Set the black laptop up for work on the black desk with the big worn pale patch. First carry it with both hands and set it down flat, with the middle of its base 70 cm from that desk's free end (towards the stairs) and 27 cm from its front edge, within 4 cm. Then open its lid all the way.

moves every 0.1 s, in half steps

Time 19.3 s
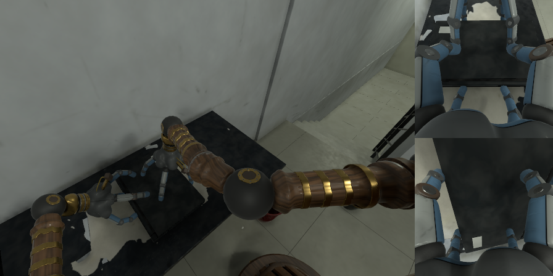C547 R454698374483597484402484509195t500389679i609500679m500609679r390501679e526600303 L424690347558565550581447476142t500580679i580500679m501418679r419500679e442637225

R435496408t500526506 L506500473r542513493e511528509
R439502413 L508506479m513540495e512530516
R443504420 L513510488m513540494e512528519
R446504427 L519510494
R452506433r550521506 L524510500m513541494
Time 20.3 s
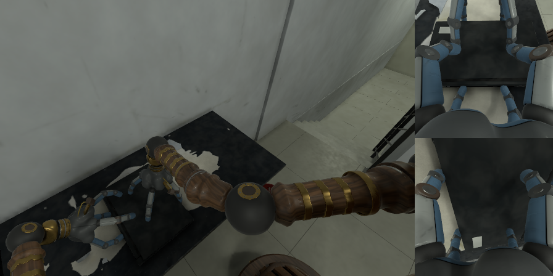C547 R444708358483597484402484508195t500390679i609500679m500609679r390501679e527606298 L413700331558565550581446476142t500580679i580500679m501418679r420501679e444640220

R480496472494494508500r548520505 L534508523
R485496474494496508500 L530508519512504484500
R487498479 L526502517m510542494r540510493
R488498481497496508500t500523505r546516505 L523496517r538508493
R490496482r544515505 L522494516509504486500r534507493
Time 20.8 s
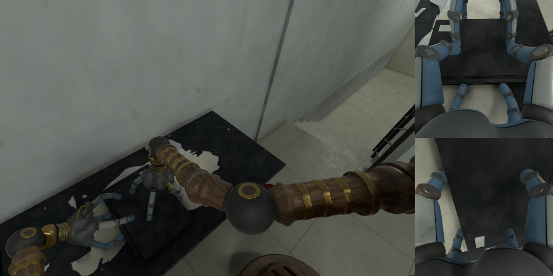C547 R445709359483597484402484509194t500396680i609500679m500609679r396507681e527607298 L412702330558563552580446476133t500580679i580500679m505427678r431504678e445642221

R491494481494496508500t500519504r540514504 L522494513m506533495r528506494
R493492483t500515503r536513503 L521492511508504488500m506529496r522505496
R492492485t500513503r533512503 L519492510m505524497r517504497
R494492487495496507500t500510503r530510503 L516492510508502491500m504521498r513504499
R497492487t500508502r526509503 L514492509m504518498r506503500
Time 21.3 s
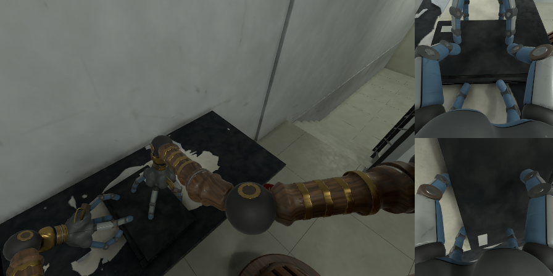C547 R446708360481597483402483510188t500401682i609500679m500609679r404509683e527606298 L411703330560560553579443476128t500580679i580500679m498433679r449508676e446643222

R498492489t500504501r521507502 L510492502m509517498r480495503e497498521
R499492493t500501500r518505502 L508494501m510515499r473493503
R502492496t500498499r514504502 L506494500m510512499r472493502
R503494497t500495499r511502502 L506496500m511510499r474495501
Rt500493498r507501501 Lm510506499r489497500
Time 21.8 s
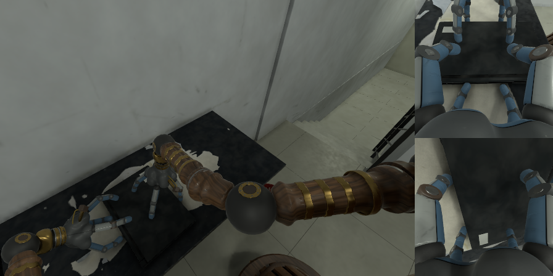C547 R447708361480596482402482510189t500401682i609500679m500609679r406510683e527605298 L411703329561558554577442475127t500580679i580500679m500434680r421501679e445643222

Rt500491497r504499500 L507492502m509503499r498499500
R499494496t500493498r501499500 Lm509501499r502499500
Rr498498500 Lm508499499
R501494499t500502499i496500500m500496500r493494498 Lm507498499r502500500
R508492503497500505500t500506501i494500502m500494502r497494499 L507494499m505497499
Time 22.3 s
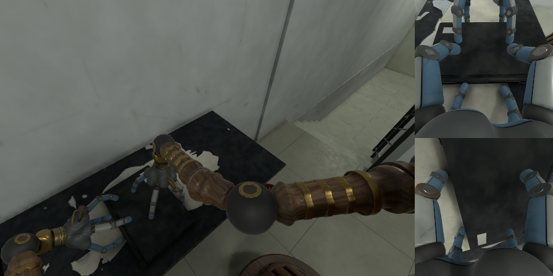C547 R447707360480596482402481509195t500392679i608500679m500608679r402504682e526605298 L411702329561558554577442475131t500580679i580500679m504429679r419500679e445643222

R512488508491500511500t500513502i484500505m500484505r510496501 L506494495m504496500
R514486509486498515500t500522504i469500506m500469506r528498503 L506496495m503495500
R515484511485498516500t500499499i502500498m500502498r494499497 L505496493m502495500
R518484511485500519500t500495497i509500495m500509495r486500495 L506496492500500500500m501495500
R515484508483500520500t500493497i513500495m500513495 L505496490m494496500
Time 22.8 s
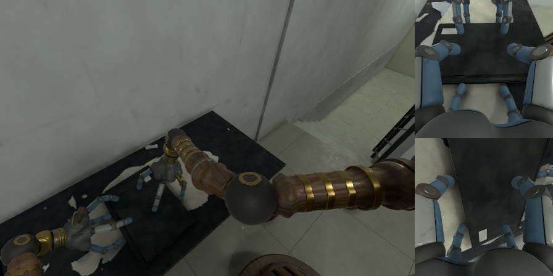C547 R449704362467590471406469511175t500402680i596500681m500596681r404500681e526600302 L412702328562557554577442474138t500580679i580500679m508423679r420500679e446643221

R516486509482500519500t500501498i503500497m500503497 L506496492m492498500
R518488511483500517500t500505499i497500499m500497499r497500499 L506496495
R516488510483498517500t500504500i496500500m500496500 L506496495
R516490510482498519500t500505500i495500500m500495500e499508541 L506496492500498500500
R515492508483500520500t500502500i495500500m500495500 L506498492
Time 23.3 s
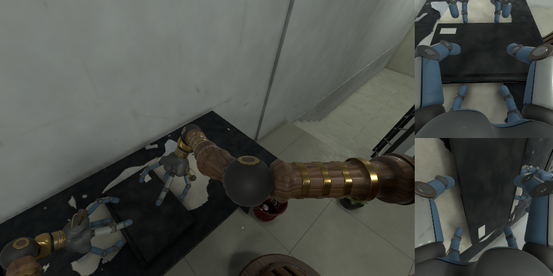C547 R452700364452577457412455517169t500406679i596500679m500596679r397500679e525597310 L413701326561557554577442474139t500580679i580500679m500421679r420500679e446644218

R515494508483500520500i495500500m500495500 L506498492
R515494508482498519500i495500500m500495500 L506496495
R515496508482498519500t500504500i495500500m500495500 L507496496
R514496509482500519500i495500500m500495500 L507496496
R512498508482500519500t500505500i495500500m500495500 L507496493
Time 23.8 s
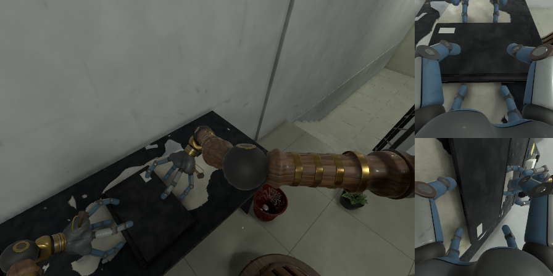C547 R455699366440559446422443525158t500411679i588500679m500588679r397500679e525599322 L414701324561557554577442474139t500580679i580500679m500421679r420500679e447645216

R512500505485498519500i498500500m500498500r503500500 L507496493
R511502504485498516500t500504501i488500501m500488501r514499503 L507496496
R508504503485500513500t500514501i473500499m500473499r530499503 L507496496500498500500
R507504502488500513500t500516501i472500499m500472499r530499503 L509498495
R507504502491500511500t500526497i464500493m500464493r539500497 L509496495
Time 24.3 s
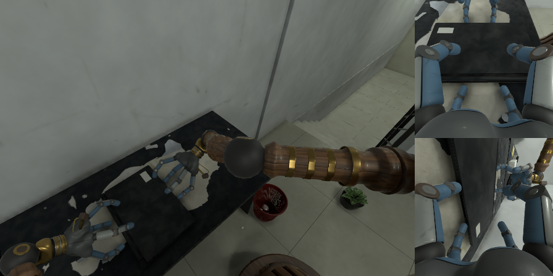C547 R457699367433541439431436533119t500425680i564500679m500564679r423500682e527604332 L415701323561557555577442475139t500580679i580500679m500421679r420500679e448646213

R503502497494500508500t500489499i516500500m500516500r489500497 L510496499
R492498488t500489500r488501498 L514496507
R484494479t500500501i515500502m500515502r502502497 L519496512e498500507
R482498476501500501500t500506500i504500500m500504500r506502498 L522496515e498500507
R477496475t500502500i504500500m500504500r504502499 L522498515e499502508
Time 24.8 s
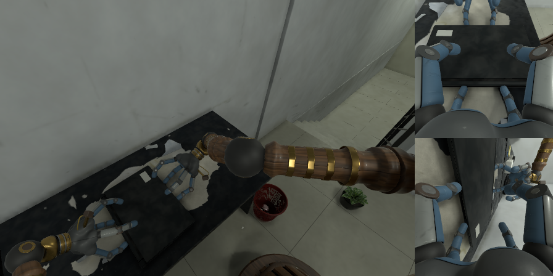C547 R456700366431539439432435534129t500422679i572500679m500572679r422499678e527605332 L418700325560558555578442476142t500580679i580500679m499418678r419498678e449646212

R475494472501502507500t500498500i508500500m500508500r499502500 L526502520
R475494469501504510500t500499500r499504501 L526504520r504504501
R479494468502502514500r500506501 L524506518m505505502
R484496466503502519500r502507501 Lm506507502r507506502
R486496469503502521500t500503501 Lm507508502r508507502
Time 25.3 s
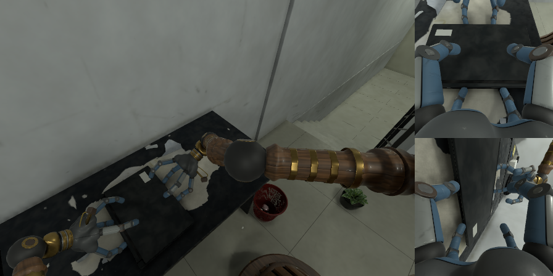C547 R455699364431543442433431529141t500418678i579500679m500579679r416495678e526602328 L418700325558562553580444478144t500580679i580500679m496416678r416495678e448644211

R488494471504502523500r506509501e498514480 Lm508509502r509508502
R489490470506500522500t500504501r508509501 Lm508509502r509509502
R490488471507500523500r511510501 Lm509510502r510510502
R490484471507502526500i497500500m500497500r508509501 L525504516r510510502
R490484471508502527500t500507501i490500500m500490500r514508501 Lm509510501r511511502
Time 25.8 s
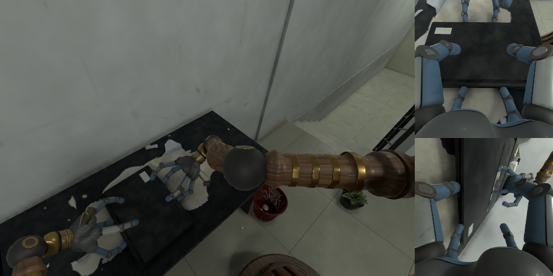C547 R457698362427542445440423521140t500419678i579500679m500579679r411493678e525602322 L418700325558562553580444478143t500580679i580500679m498417679r417496678e448644211

R491484468511500528500t500512501i483500499m500483499r522508501 L526504517m509511501r511512502
R491482468512500529500t500515501i481500499m500481499r527508501 Lm509511501r511512502
R492482467514500531500t500512501i492500500m500492500r525509501 Lm509511501r512513502
R491480465515498532500t500508501i503500501m500503501r520510500 Lm510512500
R491482465515498532500t500504501i510500501m500510501r514511500 Lr512514501
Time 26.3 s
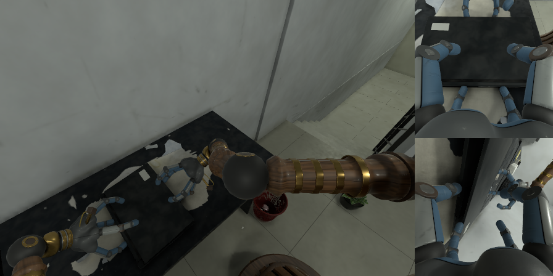C547 R459697359423540450450414508120t500423678i562500678m500562678r415489679e525601315 L418701325558562552580444477142t500580679i580500679m499418679r418497679e447644211

R491482465515498532500t500502501i511500500m500511500r511511500 Lr513514501
R491484465514498531500t500502501i509500500m500509500r510511500 Lm510512500r513514500
R488486468511498528500t500503501i507500500m500507500r510512501 Lm510512500r513514500
R485486474r510512501 L526500517r513514500
Rt500504501i503500500m500503500r510512501 Lr513515500
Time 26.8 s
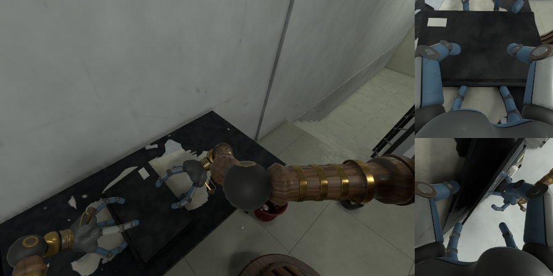C547 R461695357420538454459409495138t500417678i575500679m500575679r413488678e525601309 L418701325559562552580444477141t500580679i580500679m500419679r419498679e447644212

Ri502500500m500502500r509512501 Lm509512500
Ri502500500m500502500
R483490481495496515500t500505502i502500500m500502500e501520507 L523498514t500503500i503500500m509509501r510515501
R482492489488496508500i501500500m500501500 L518498511m509508501
R483492499483496505500r510509501 L512498505t500504500i504500500m509506501r508515501
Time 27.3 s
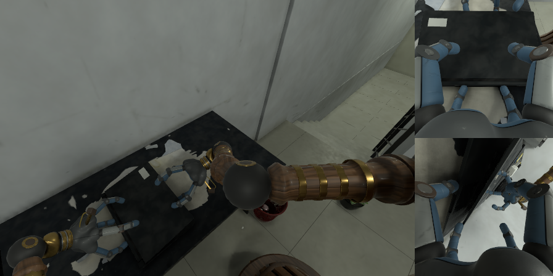C547 R461695358421539452456410499142t500415678i578500679m500578679r416490678e525602310 L418701325559561552579444476142t500582679i582500679m500421679r420500679e448644212

R488494505483498502500t500505501i501500500m500501500r507508501 L507496502t500504499i504500500m509503500r505515500
R494496508484498500500t500504501i503500500m500503500r503507501 L504494499t500502500m509502500
R499496508487496501500t500503501i504500500m500504500r499507501 L499494496t500505500i506500500m507496500r499511500
R503496513489498499500r498505501 L496494493t500501500i501500500m505499500r502509500
R506498516489498496500t500503500r498505500 L494496490t500506500i506500500m499491500r494502500
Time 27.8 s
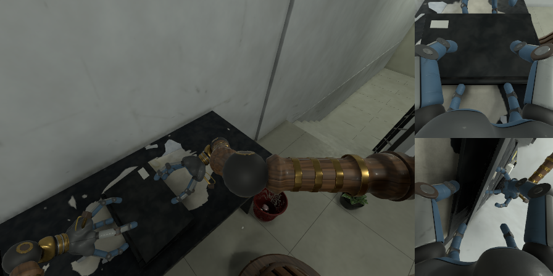C547 R461694361423536447452413509143t500418679i581500679m500581679r418498679e525602318 L416700323561558554578442475149t500587679i587500679m508419680r419514680e448646212

R509500516490498495500r499505500 L492492485t500501500i501500500m493494500r495492500
R506500513492500494500r500502500 L505480482503496497500t500506500i506500500m492489499r488489499
R504498507492500494500r501500500 L524468476503492497500t500501500i501500500m495496499r494489499e516504454
R502496506493500495500t500499500 L539460468504486496500t500506500i506500500m498492499r491494499e527510431
R501496504495502494500 L551456461507484496500t500501500i501500500m499498500r498497500e542520418
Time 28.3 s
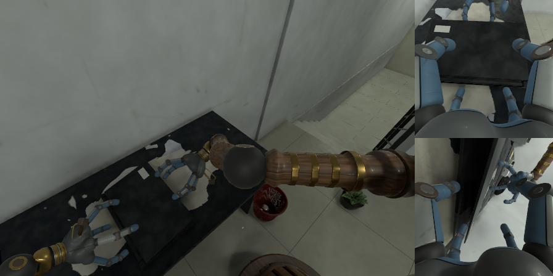C547 R461695364426537444447416515143t500419679i581500679m500581679r418501679e525602323 L421693317557555561578441480167t500594679i593500679m500407679r407501679e452647201

R498498504493502493500r500499500 L567460455506484495500t500506500i506500500m499494500r493499500
R497498503492500494500 L580464451507484493500t500501500i502500500m500499500r498499500
R498498504493500495500 L591472452507484493500t500506500i507500500m500494500r493500500e582542412
R500498506495502494500 L596478452507484493500t500502500i502500500m500498500r498500500e592540416
R498498504493502493500 L601482454507484493500t500507500i507500500m500493500r493500500e600540425
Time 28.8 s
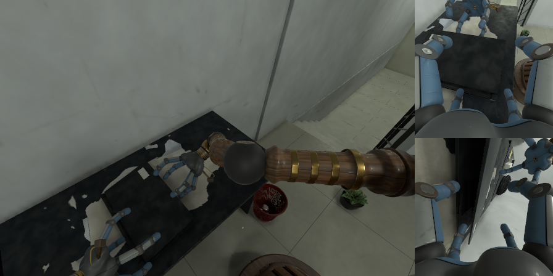C547 R460695365427538442442421521143t500418679i581500679m500581679r418500679e526602326 L444685304548548573578439489178t500599679i599500679m500402679r401500679e474657175

R498498504493500495500 L593488460507486493500t500509500i510500500m500489500r490500500e593536439
R500498503496500498500 L562494477t500507501i510500500r490500500
R501498501499500499500 L530498489502498496500t500506500m500494500
R500498500499500499500 L520500496e501484486
L523496499503500500500e475434463
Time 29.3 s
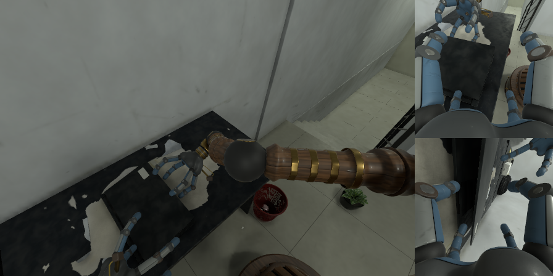C547 R460695365428537441440423524143t500418679i581500679m500581679r418500679e526602328 L456684300545544578577436492195t500610679i610500679m500390679r390500679e489660164

R503498500499500499500 L522496494503500500500e456392451
L518500490501496499500e460392458
L518500490e479428473
R501498501499502499500 L519498491500496500500e493456483
L519498494e495466486
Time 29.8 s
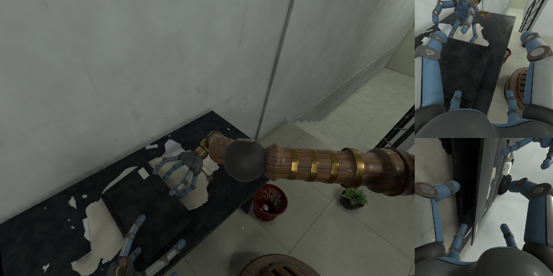C547 R459694366428538441439425525143t500418679i581500679m500581679r418500679e526602328 L461684298543543579577436494195t500610679i610500679m500390679r390500679e482638153

L520498493501498499500e492464488
L520498493501498499500e491460490
R501498501497500500500 L532498491501496499500e488436484
R500498503495500497500 L556500488503492497500e487406477
R500498503495500494500 L572500485504488496500e491400478
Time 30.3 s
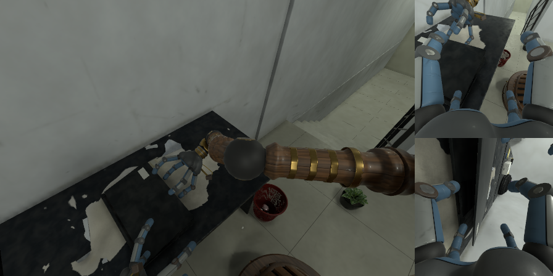C547 R459695366429538440438426527143t500418679i581500679m500581679r418500679e526602329 L471684296539541582576435496195t500610679i610500679m500390679r390500679e480621148

R500496503496500496500 L583502485506486495500e495410483
R500496503493502495500 L597508489506486495500e499436490
R498498504492502494500 L603514505506484495500e502474493
R498498504492500494500 L602518522506482495500e504518499
R498500504495500494500 L585518542504486496500e504560507
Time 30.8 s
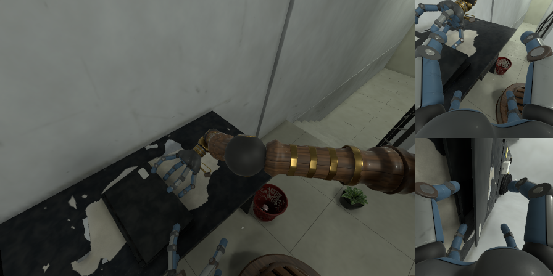C547 R458694367431537438434432532143t500418679i581500679m500581679r418500679e527602332 L496688298527534590572431505195t500610679i610500679m500390679r390500679e481609145

R498498504495502494500 L563512562504488496500e496584520
R493498498496502496500 L540506572504490496500e478580538
R488498489 L521504575503492497500e460564551
R487498485 L506500570
R487498485 L496498562
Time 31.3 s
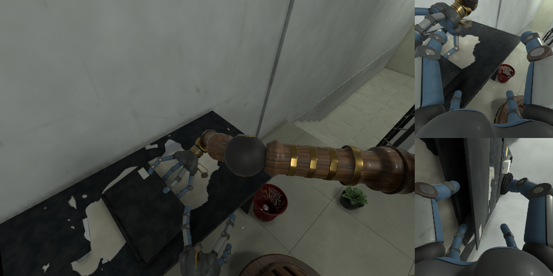C547 R455695365431538438433435534143t500418679i581500679m500581679r418500679e527602332 L503689317522531593570429507195t500610679i610500679m500390679r390500679e474628155

R488496487499500501500 L492498555e445512559
R489496488 L493498546e453506555
R489498488500500500500 L493498538e462502544
R490498485 L492498531e471502536
R494496490 L497502524e480506529
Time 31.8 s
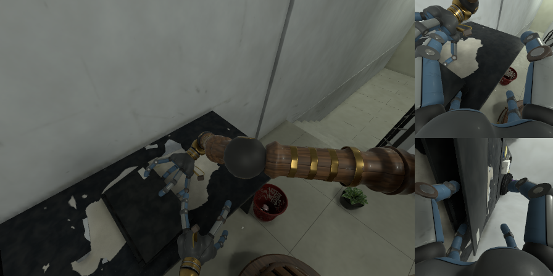C547 R451694362431538438433435535143t500418679i581500679m500581679r418500679e526601330 L500690329522531593570429507195t500610679i610500679m500390679r390500679e462629169

R499494496 L502506520e486510523
R503492500 L505510514
R503492500 L504514504
R503492500 L503518503
R503492500 L501520501m497496498
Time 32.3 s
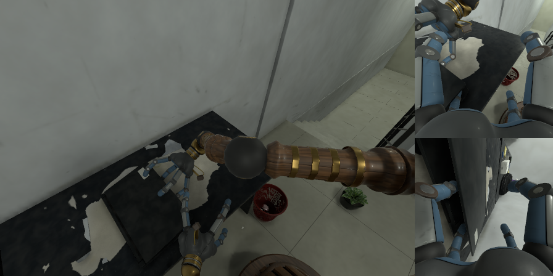C547 R451693361431538438433435535143t500418679i581500679m500581679r418500679e526600329 L500693331520531593571430508193t500610679i610500679m506397681r390500679e460631173

L501516501m495493497
L503510500500500497500m494489496
Lm493485496
Lm492483495
R503498500 L503506500m492481494
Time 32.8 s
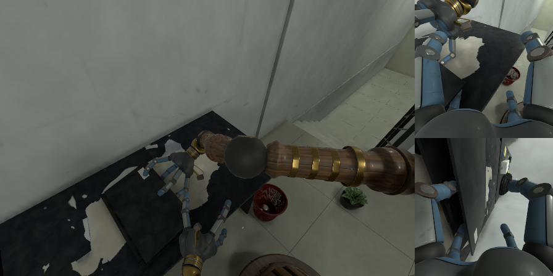C547 R451692362431538438433435535143t500418679i581500679m500581679r418500679e526600329 L500694331520531593572431508191t500610679i610500679m507400682r390500679e461633172

R503490500 Lm491480493
R500476497 L501506501m490478492
R497468497 Lm489477491
R496462496t500502500e498486489 Lm489475490
R495452491t500504500r501502500 Lm488474489
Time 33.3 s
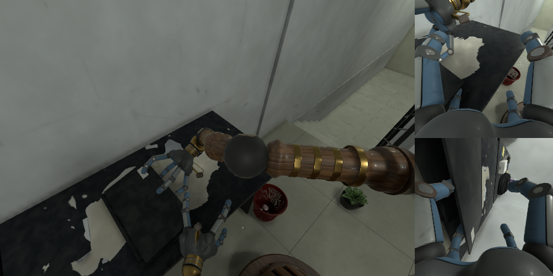C547 R450687361431537438433434534147t500414679i581500679m500581679r417497679e526597327 L500693331520531593572431508192t500610679i610500679m506399682r390500679e461632173

R494448490t500506500 Lm487473488
R489446488t500506500r502504500 Lm487472487
R487442485t500507500r503505500 Lm486470486
R483438483r504506500 Lm485469485
R479434479t500508500r505506500 Lm485469484
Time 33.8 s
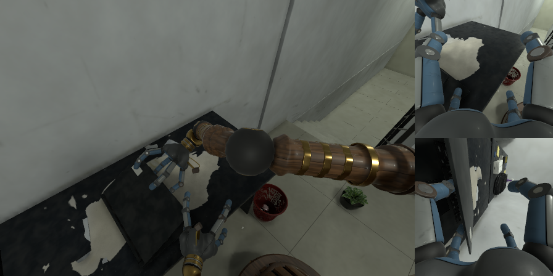C547 R447673357431538438433434534147t500415679i581500679m500581679r416497679e526587322 L501693331520531593573432507194t500610679i610500679m505397681r390500679e461633172

R475432474t500509500r505506500 Lm484467483
R469432471r506507500 L500512500m484467483
R465434467t500510500e505464472 L500512500m483466482
R463438464r507507500e505470472 L501512501m483465482
R461442459t500510501e505472472 Lm482464481
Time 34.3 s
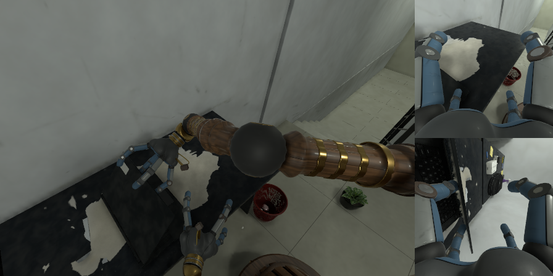C547 R438657349432538438433435534144t500417678i581500679m500581679r416500679e527576315 L501693331520531593573432507195t500610679i610500679m503395680r390500679e460633173

R462446457 L501514501m482464480
R459448451t500509500r508505500
R455456446 L501516501m482464479
R454460442t500508500r508504500 Lm481464479
R454466439r508503500e501510456
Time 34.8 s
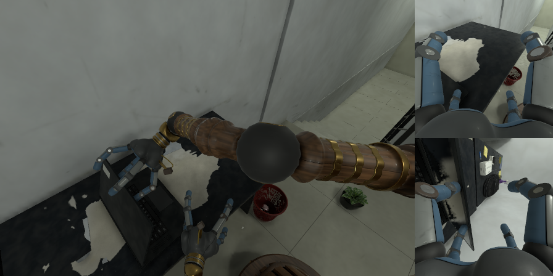C547 R426646337432539438432435534141t500421679i581500679m500581679r417502678e528569307 L501692332519531593574433507195t500610679i610500679m503391679r390500679e459632174

R454472436t500505500r508502500e500522452 L500516500m480465479
R453480432r508501501e501514465
R452486433t500503500r507500501e502508475 Lm479467479
R450492432t500501501r506499501e501510477
R452498430t500500501e501514477 L500518500m478468479
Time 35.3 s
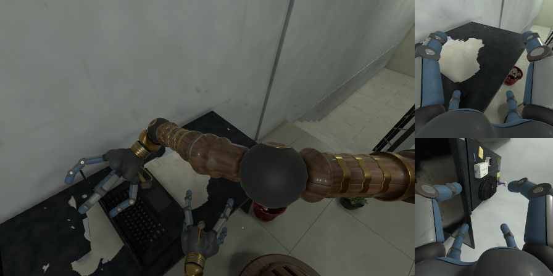C547 R414642321432539438432435533139t500423679i581500679m500581679r422503679e529572297 L501692332519531593575434507195t500610679i610500679m503388678r390500679e459632175

R452504430t500499501r503498501
R450510432t500499500r501498500 Lm477469480
R452516433t500499500r499498500
R453522438t500498500r497499500 Lm476471481
R455526441t500497500r495499499
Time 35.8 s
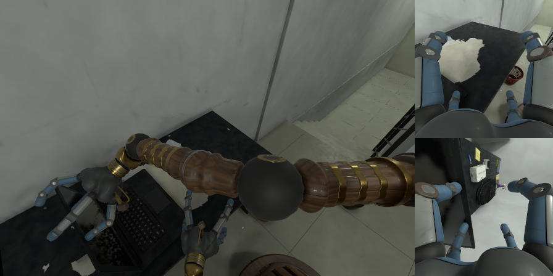C547 R401645305433539437431435532140t500422679i581500679m500581679r422501679e528577295 L501692332518531593576435507195t500610679i610500679m503387677r390500679e458631175

R458530446t500497500 Lm475473482
R459534451t500496501 Lm475473482
R464534457t500496500 Lm474474482
R470534463t500495500r499500500
R472534466 Lm473475483
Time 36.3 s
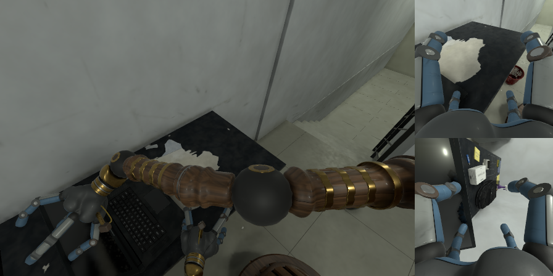C547 R391652294433539437431435533140t500421679i581500679m500581679r419500679e527586296 L501692332518532593576436507195t500610679i610500679m502387677r390500679e458631175

R476534470t500494500
R480534475 Lm473476484
R481532479t500494500 Lm472477484
R485528484t500493500
R489526488 Lm471478485
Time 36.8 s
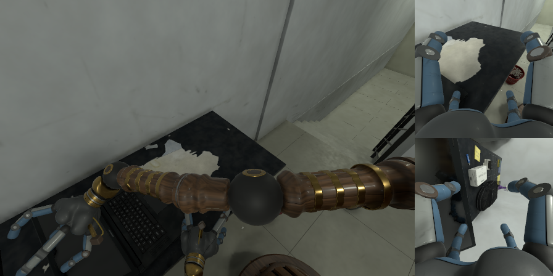C547 R386657289433538437432435534142t500419679i581500679m500581679r419500679e526594299 L501692332518532593576436507195t500610679i610500679m502387677r390500679e458630175

R494520490 Lm471479485
Lm470479485
R500512497t500493500 Lm470480485
Lm469480486
Lm469481486
R505506503t500490500i503500500m500503500r497500500 L505514503
R512500511t500492500i501500500m500501500r499500500 L507508505500502479500m469482487
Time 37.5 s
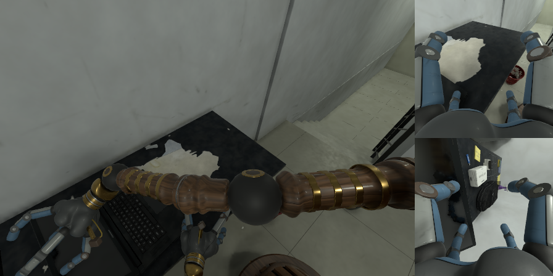C547 R386658288432538437432436534146t500415679i582500679m500582679r418500679e526596300 L501692332517532593576436508195t500610679i610500679m501387678r390500679e457630176

R522488516t500490500i505500500m500505500r495500500 L510500505503502479500
R533478522t500501500i501500500m500501500r499500500 L514496507504502478500m471483488
R541470528t500501500i506500500m500506500r494500500 L524490506504504478500m475486489
R549472531t500505500i501500500m500501500r499500500e507466475 L531484505506508479500m476491491
R559474536t500499500i506500500m500506500r494500500 L541478501507514481500m478496493
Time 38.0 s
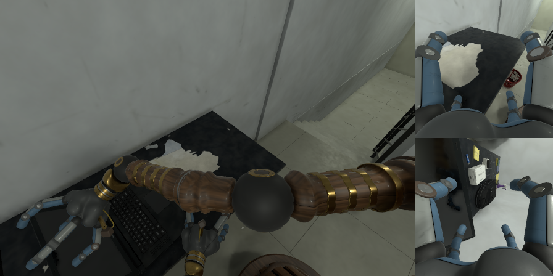C547 R394653295431537438433435535156t500411679i587500679m500587679r413500679e528585292 L504687333522527594574433502195t500610679i610500679m486377672r390500679e460633174

R568474538t500501500i501500500m500501500r499500500 L551470497508520479500m484500496
R574476539t500496500i506500500m500506500r495500500 L563464493508524482500m492503500
R577480536t500498500i500500499m500500499r501500500 L566460487511526488500m513511508
R580484533t500495500i505500500m500505500r495500500 L565464483509526492500m520513509
R583486533t500498500i499500500m500499500r499500500 L562470480507526493500m520511507
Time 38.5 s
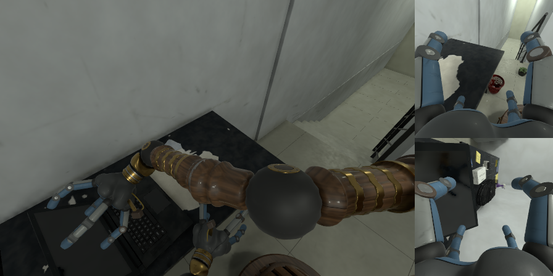C547 R414646304431537438433434535162t500408679i590500679m500590679r410500679e531571286 L520678330544517588566427481195t500610679i610500679m485384676r390500679e465640171

R580490530t500496500i505500500m500505500r494500500 L555480481504524496500m511506503
R575496527i501500500m500501500r499500500e506484492 L546492483501520499500m508502501
R565498522t500496500i506500500m500506500r495500500e504500486 L533498486500516500500
R557500516i502500500m500502500r499500500e503516479 L522500491500510500500
R546500513t500497500i505500500m500505500r495500500e501520480 L514500495500506500500
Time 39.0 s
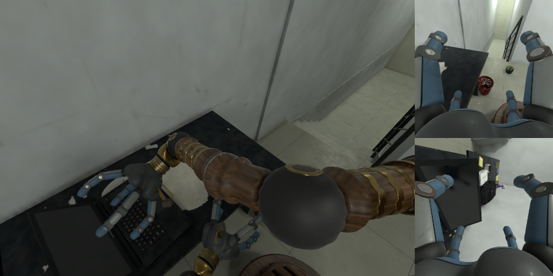C547 R433644311431537438433434535173t500403679i596500679m500596679r404500679e534566280 L531675326558514580560426470195t500610679i610500679m499390679r390500679e465640172

R538502509t500495500i506500500m500506500r494500500e500522484 L510500499
R525502507t500496500e498520491 L506500500500502500500
Re497514497
hold
hold
